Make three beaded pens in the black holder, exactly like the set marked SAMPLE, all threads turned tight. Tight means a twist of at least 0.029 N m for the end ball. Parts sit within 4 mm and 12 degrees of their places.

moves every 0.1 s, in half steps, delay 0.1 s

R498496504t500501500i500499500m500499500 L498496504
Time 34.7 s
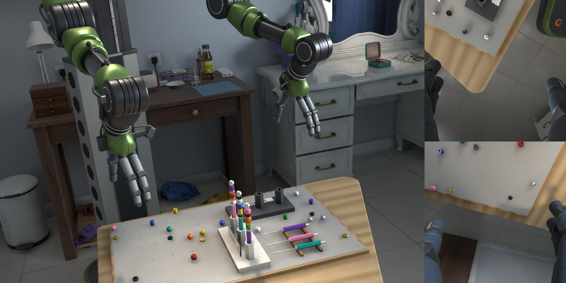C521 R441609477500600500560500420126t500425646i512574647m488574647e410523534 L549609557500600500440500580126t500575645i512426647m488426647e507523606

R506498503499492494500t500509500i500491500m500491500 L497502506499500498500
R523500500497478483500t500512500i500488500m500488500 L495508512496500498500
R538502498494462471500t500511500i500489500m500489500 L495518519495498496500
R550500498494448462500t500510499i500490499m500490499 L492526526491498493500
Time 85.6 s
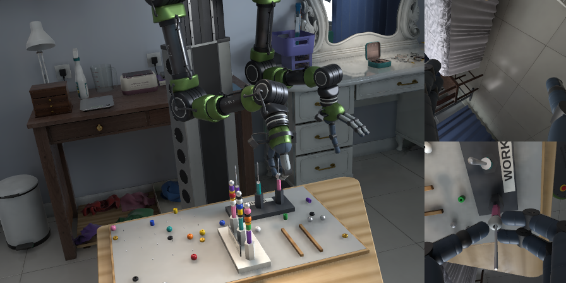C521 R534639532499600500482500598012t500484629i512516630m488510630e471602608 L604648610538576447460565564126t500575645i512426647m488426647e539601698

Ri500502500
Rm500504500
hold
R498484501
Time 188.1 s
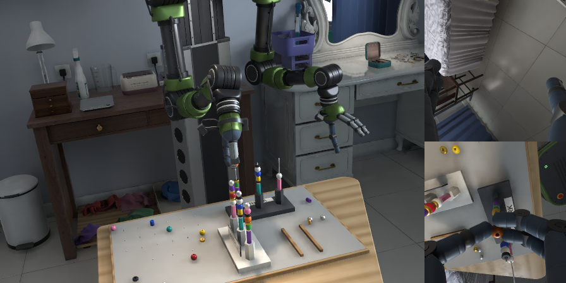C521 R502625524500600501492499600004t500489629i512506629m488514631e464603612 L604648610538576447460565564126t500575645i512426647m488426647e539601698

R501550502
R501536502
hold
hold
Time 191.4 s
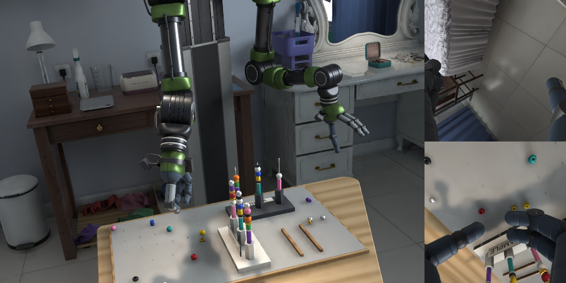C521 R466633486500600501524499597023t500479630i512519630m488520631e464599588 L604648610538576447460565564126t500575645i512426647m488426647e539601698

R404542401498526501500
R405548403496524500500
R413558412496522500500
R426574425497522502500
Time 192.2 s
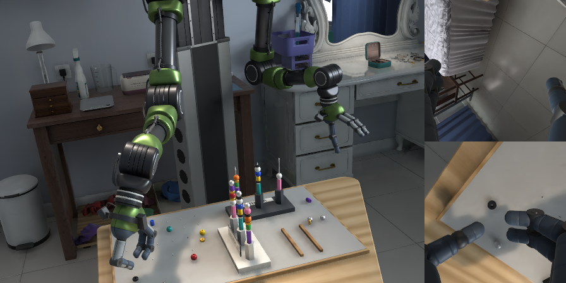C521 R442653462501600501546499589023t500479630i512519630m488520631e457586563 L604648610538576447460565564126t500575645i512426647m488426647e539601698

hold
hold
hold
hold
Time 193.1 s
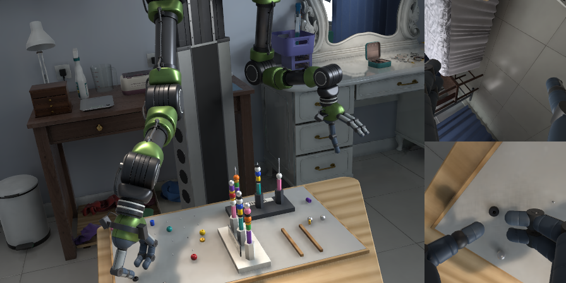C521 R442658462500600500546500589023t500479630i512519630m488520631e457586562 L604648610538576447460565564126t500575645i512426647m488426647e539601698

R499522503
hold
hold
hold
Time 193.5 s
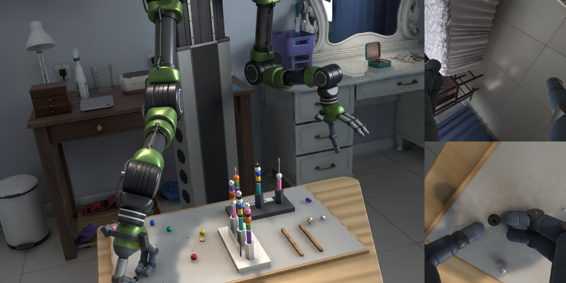C521 R442662462500600500546500589023t500479629i512519630m488520631e457585562 L604648610538576447460565564126t500575645i512426647m488426647e539601698

hold
Rt500505500i500496501m500495500
R501498502
Rt500505500i500495500m500495500
Rt500505500i500495500m500495500
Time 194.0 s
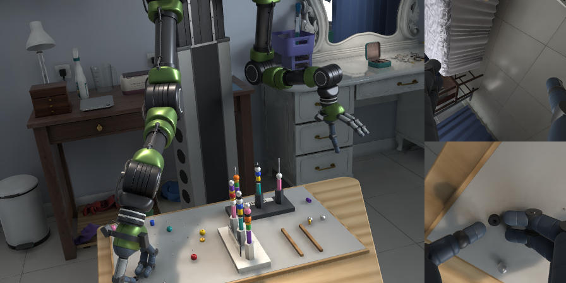C521 R442662462500600500546500589016t500483629i512516631m488516631e457585562 L604648610538576447460565564126t500575645i512426647m488426647e539601698

Rt500505500i500495500m500495500
Rt500505500i500495500m500495500
Rt500505500i500495500m500495500
Rt500500501i500499500m500495500
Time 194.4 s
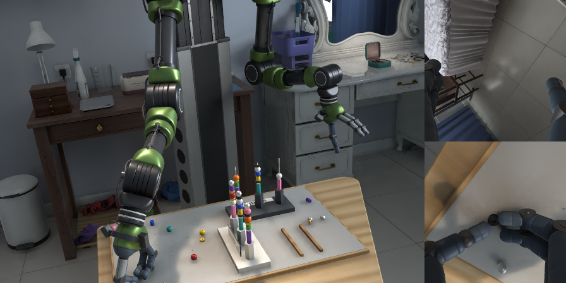C521 R442662462500600500546500589006t500488630i512511631m488511631e457585562 L604648610538576447460565564126t500575645i512426647m488426647e539601698

Rt500499500i500500499m500495500
Rt500502498i500497498m500499499
Rt500505497i500496498m500499498
hold
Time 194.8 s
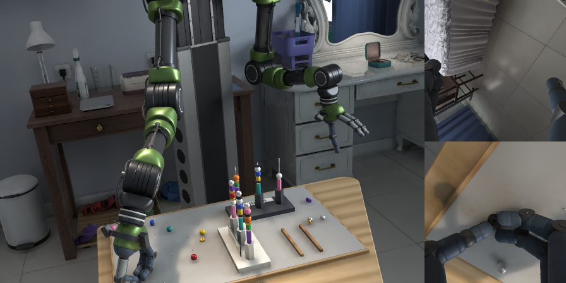C521 R442662462500600500546500589003t500488629i512511631m488506630e457585562 L604648610538576447460565564126t500575645i512426647m488426647e539601698

R499494503t500503499
R499486503t500503499i500495498
R499484503
hold
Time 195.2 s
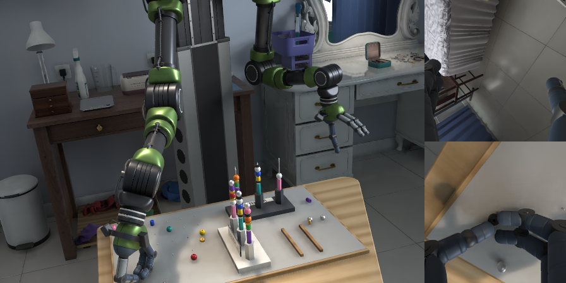C521 R442661462500600500546500589001t500490629i512511631m488506629e457586562 L604648610538576447460565564126t500575645i512426647m488426647e539601698

R501490502
hold
hold
hold
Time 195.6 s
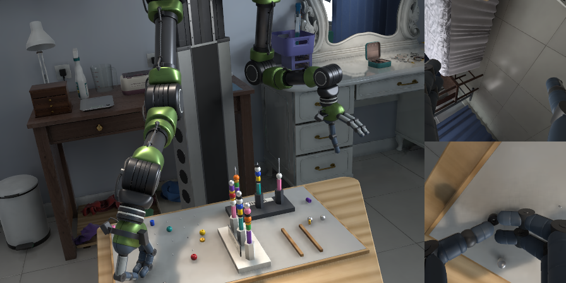C521 R442660462500600500546500589001t500490629i512511631m488506629e457586562 L604648610538576447460565564126t500575645i512426647m488426647e539601698

hold
R506484510498498501500
R516468519498496501500
R537454539500492500500
R558444559500488500500
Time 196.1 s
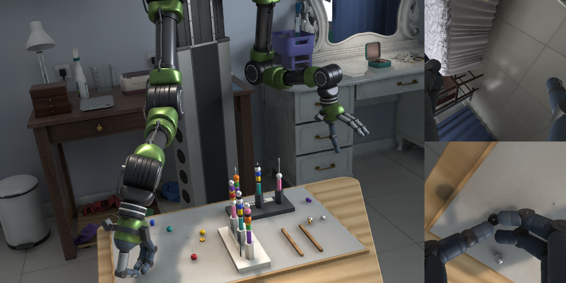C521 R443657463500600499545501589001t500490629i512511631m488506629e457587564 L604648610538576447460565564126t500575645i512426647m488426647e539601698

R577438580500484500500
R592436592500482500500
R597436601500478500500
R599436602502476499500
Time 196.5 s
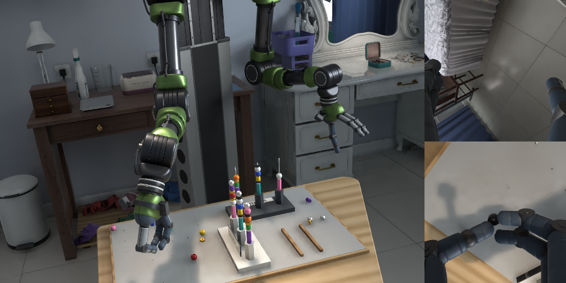C521 R455648474500600499538501593001t500490629i512511631m488506629e461594576 L604648610538576447460565564126t500575645i512426647m488426647e539601698

R600436603502474499500
R602436602502472499500
R600436603502472499500
R600436603502472499500
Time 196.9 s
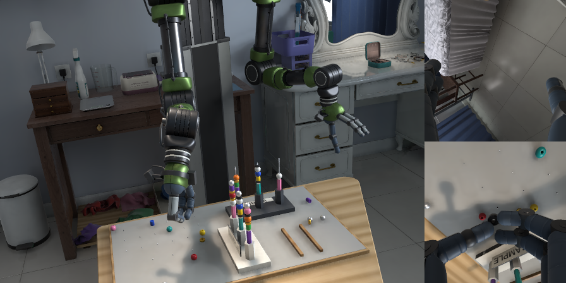C521 R472638491500600499523501597001t500490629i512511631m488506629e465600593 L604648610538576447460565564126t500575645i512426647m488426647e539601698

R600436603502472499500
R601436600502472499500
R601436600502472499500
R601436600503474501500
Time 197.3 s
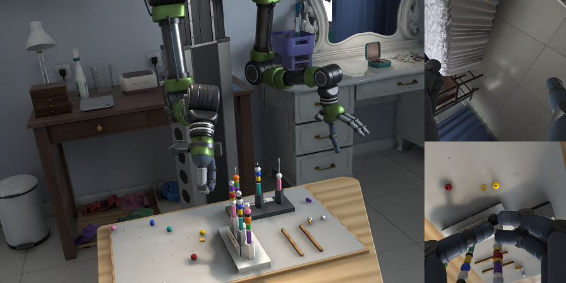C521 R488628507500600499509501600001t500490629i512511631m488506629e466602602 L604648610538576447460565564126t500575645i512426647m488426647e539601698

R598440600503476501500
R594448596502480499500
R577468580502482499500
R559488560502484499500
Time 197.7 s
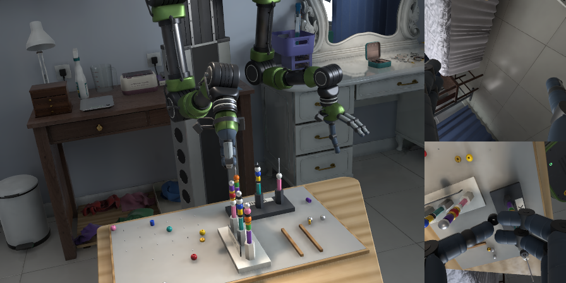C521 R503620521500600499497501600001t500490629i512511631m488506629e466603607 L604648610538576447460565564126t500575645i512426647m488426647e539601698

R535500535
hold
R505502509
hold
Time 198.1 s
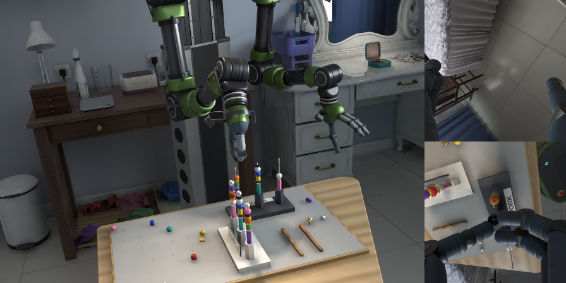C521 R507620525500600500492500600001t500490629i512511631m488506629e466603609 L604648610538576447460565564126t500575645i512426647m488426647e539601698

R499500503
Ri500494497
R498500501
R491508501
R484516500
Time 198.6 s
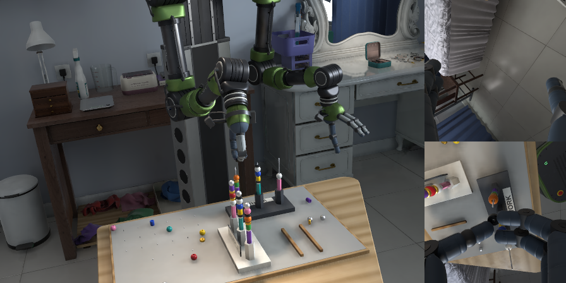C521 R507620525500600500492500600001t500490629i512511631m488506629e466603609 L604648610538576447460565564126t500575645i512426647m488426647e539601698

R482524501
R487526501
R494530501
R498532501
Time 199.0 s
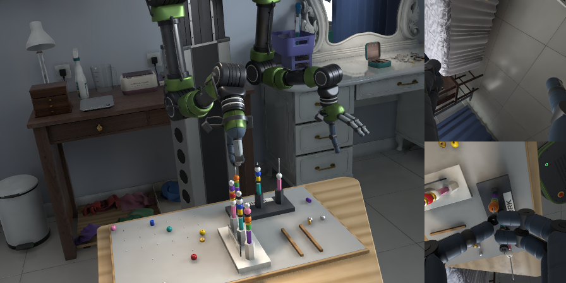C521 R505623525500600500492500600001t500490629i512511631m488506629e465603611 L604648610538576447460565564126t500575645i512426647m488426647e539601698

R501534502
R501530502
R501520502
hold
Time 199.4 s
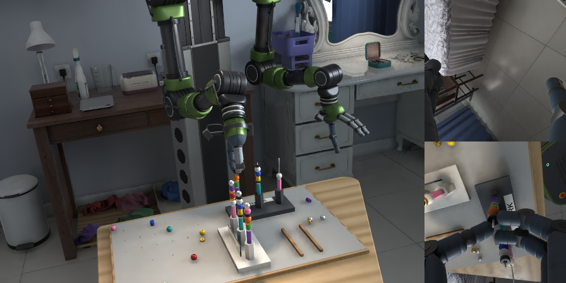C521 R505629525500600500492500600001t500490629i512511631m488506629e463603613 L604648610538576447460565564126t500575645i512426647m488426647e539601698

hold
hold
hold
Rt500502499i500496497
Rt500501500i500498499
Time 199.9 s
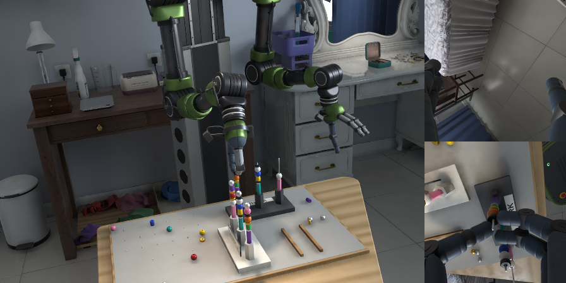C521 R505629525500600500492500600001t500490629i512511631m488506629e463603613 L604648610538576447460565564126t500575645i512426647m488426647e539601698

Rt500499500i500501500m500501500
Rt500498500i500502500m500502500
Rt500496500i500504500m500504500
Rt500491500i500509500m500512501
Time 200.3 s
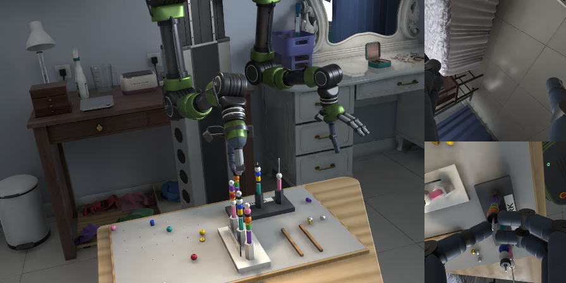C521 R505629525500600500492500600005t500488629i512512631m488508629e463603613 L604648610538576447460565564126t500575645i512426647m488426647e539601698

hold
Rm500509501
hold
Rt500499500i500500499
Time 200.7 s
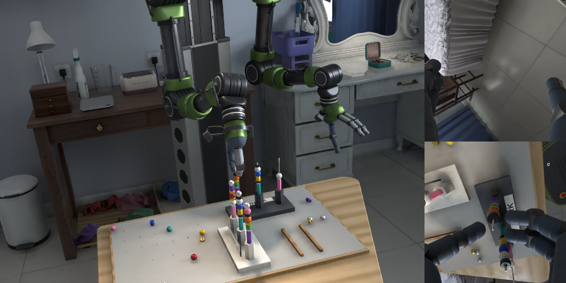C521 R505629525500600500492500600022t500480629i512520631m488519630e463603613 L604648610538576447460565564126t500575645i512426647m488426647e539601698

R498496501
R494478501
R483460499500504500500
R449462496500512500500
R412478492500522500500
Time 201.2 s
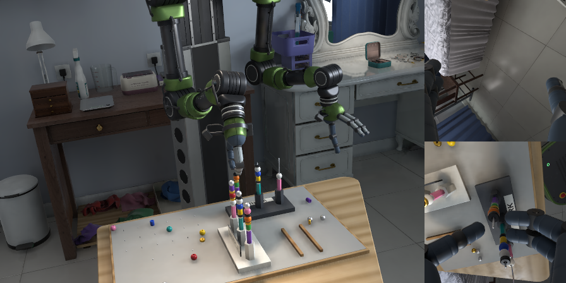C521 R504626525500600500493500600022t500480629i512519630m488519630e464603612 L604648610538576447460565564126t500575645i512426647m488426647e539601698

R383504490500528500500
R367524488500530500500
R361538489500532500500
R360544487500534500500
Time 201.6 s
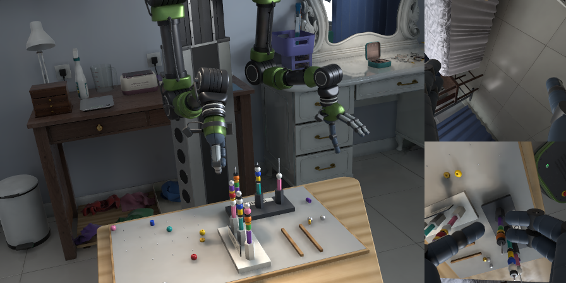C521 R487627523500600500507500600022t500480629i512519630m488519630e461603617 L604648610538576447460565564126t500575645i512426647m488426647e539601698

R360548487498536501500
R360548487499538503500
R358548488499540503500
R358548488499540503500
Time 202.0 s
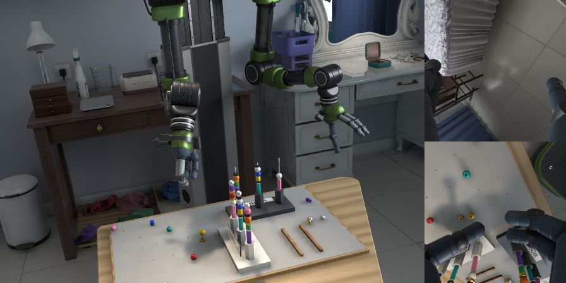C521 R468633521501600500523500597022t500480629i512519630m488519630e461603620 L604648610538576447460565564126t500575645i512426647m488426647e539601698

R358548488499538503500
R358548488499538503500
R358548488498536501500
R360550487500532500500
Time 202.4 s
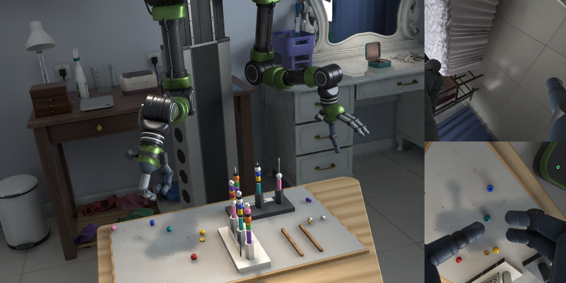C521 R447640519501600500543500590022t500480629i512519630m488519630e462603619 L604648610538576447460565564126t500575645i512426647m488426647e539601698

R365550487498528501500
R376552487499526503500
R403554492499522503500
R434550495499518503500
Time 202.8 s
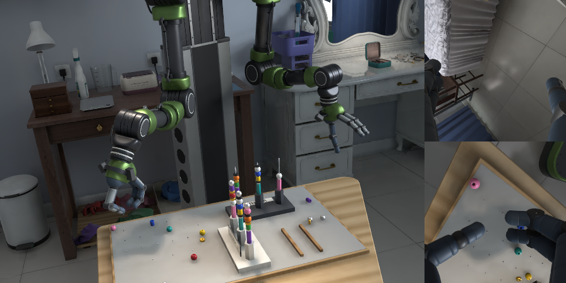C521 R426648518501600500557499582022t500480629i512519630m488519630e460603614 L604648610538576447460565564126t500575645i512426647m488426647e539601698

R464536498
hold
R494508501
hold
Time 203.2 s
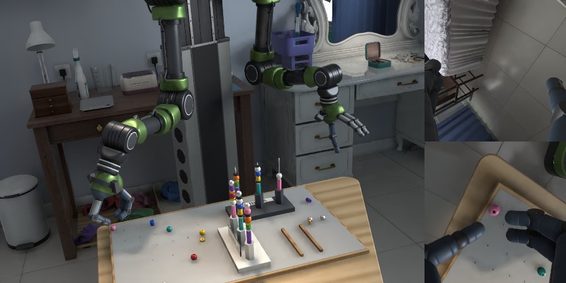C521 R418655517500600500563500578022t500480629i512519630m488519630e459603611 L604648610538576447460565564126t500575645i512426647m488426647e539601698

hold
hold
R498516504
R498532504
